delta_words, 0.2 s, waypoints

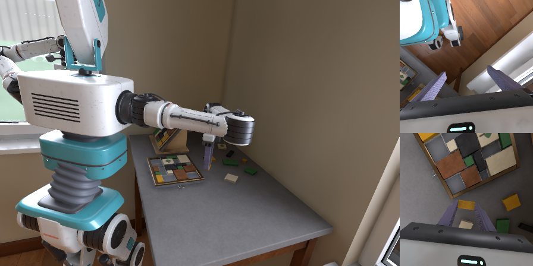R 81 483 893, 1 100 0, 23 0 97, 51. L -579 276 1019, 0 100 0, -97 0 24, 128. Base. Camera 548, 3 35 94, 100 -9 0

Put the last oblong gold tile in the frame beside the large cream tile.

R left 103 down 1 away 58 ccw 23 tipleft 1 close 9 L right 0 B500500500
